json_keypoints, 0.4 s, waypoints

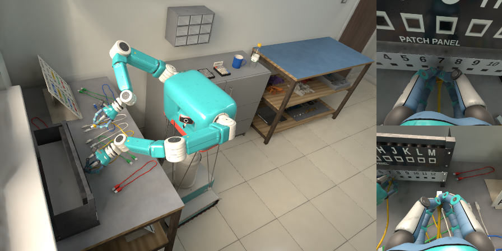R 569 -153 180, 80 -11 -59, -49 -69 -54, 1, tips 0 1 120, 7 0 123, 0 16 122, -15 0 121. L 698 28 82, 86 -9 -50, 31 -69 65, 3, tips 0 2 120, 6 0 123, 0 -14 122, -16 0 122. Base. Camera 922 905 1164, -52 -55 -66, -80 58 14
{"right": {"points": [473.0, -139.7, 250.7, 574.3, -145.4, 185.6, 563.9, -160.0, 174.3], "thumb": [0.0, 1.2, 120.4], "index": [6.7, 0.0, 122.9], "middle": [0.0, 15.7, 121.8], "ring": [-15.1, 0.0, 121.5]}, "left": {"points": [595.2, 38.4, 142.1, 702.0, 19.9, 89.3, 695.0, 35.8, 74.4], "thumb": [0.0, 1.9, 119.7], "index": [6.1, 0.0, 122.8], "middle": [0.0, -14.4, 121.7], "ring": [-16.3, 0.0, 122.1]}, "base": [0.0, 0.0, 0.000]}

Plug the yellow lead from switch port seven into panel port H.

{"right": {"points": [473.2, -139.8, 250.6, 574.2, -145.8, 185.2, 564.4, -159.6, 174.5], "thumb": [0.0, 23.3, 100.8], "index": [-28.4, 0.0, 88.1], "middle": [0.0, -18.0, 95.0], "ring": [18.1, 0.0, 94.8]}, "left": {"points": [599.4, 38.1, 142.2, 705.8, 20.7, 88.6, 699.6, 34.6, 75.6], "thumb": [0.0, -18.2, 102.7], "index": [-29.0, 0.0, 88.6], "middle": [0.0, 18.6, 94.7], "ring": [17.8, 0.0, 95.0]}}
